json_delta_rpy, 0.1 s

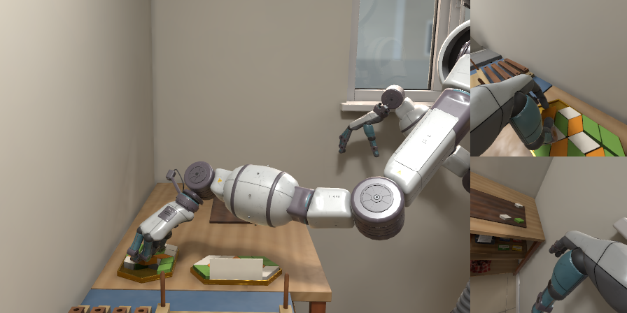R 528 -315 1003, 0 -1 -100, 100 0 0, 119, tips 21 -14 152, 30 130 154, 6 130 155. L 690 736 859, 38 1 -93, 6 -100 1, 12, tips 25 -35 133, 27 -79 135, 9 -55 79. Base. Camera -196 1636 1384, 55 -81 -20, -83 -56 1

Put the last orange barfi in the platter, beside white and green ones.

{"left": {"position": {"x": 1.0, "y": 0.7, "z": -2.0}, "rotation": {"roll": 0.2, "pitch": 0.5, "yaw": 0.5}, "grip": 0.00}}
